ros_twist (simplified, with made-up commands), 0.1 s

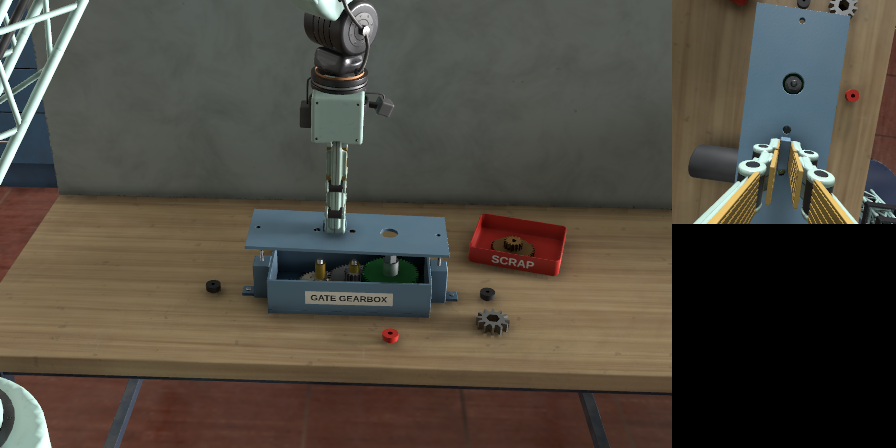R 552 -470 159, 1 2 -100, -100 0 -1, 13. Base. Camera -731 -521 884, 87 3 -50, 4 -100 1

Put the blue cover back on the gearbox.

twist: {linear: {x: -0.002, y: -0.003, z: -0.070}, angular: {x: 0.00, y: 0.00, z: 0.00}}
gripper: {position: 0.008}
cmd_vel: {linear: {x: 0.000, y: 0.000}, angular: {z: 0.00}}
